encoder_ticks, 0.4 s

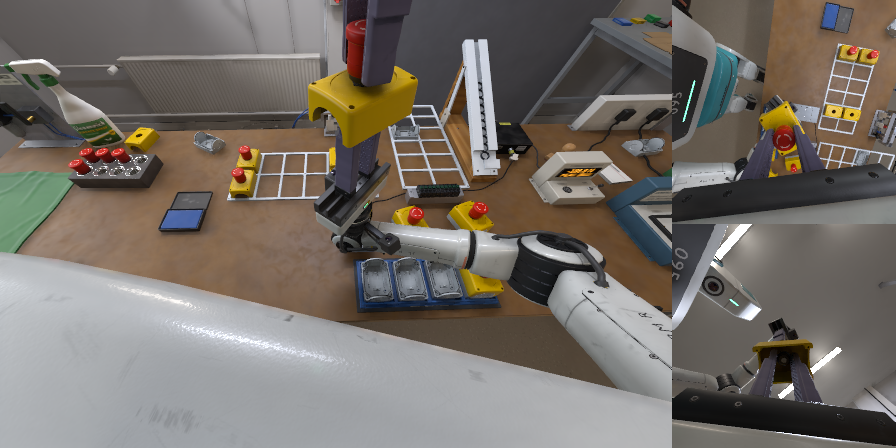R joints 59 5 -99 83 -120 -104 161, 364 38 427, 1 0 100, 91 -42 -1, 25. L joints 126 15 -79 83 125 -112 -160, 364 38 462, -1 -1 -100, 85 53 -1, 35. Torso joints 371. Base. Head 13 57. Camera 138 15 546, 53 12 -84, 22 -98 0
2718,2105,921,2991,687,867,3880,25,3483,2222,1150,2990,3473,775,232,35,371,0,0,2048,2190,2700

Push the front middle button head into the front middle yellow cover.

2718,2105,920,2991,687,867,3880,40,3484,2221,1149,2989,3474,772,232,25,371,0,0,2048,2190,2700
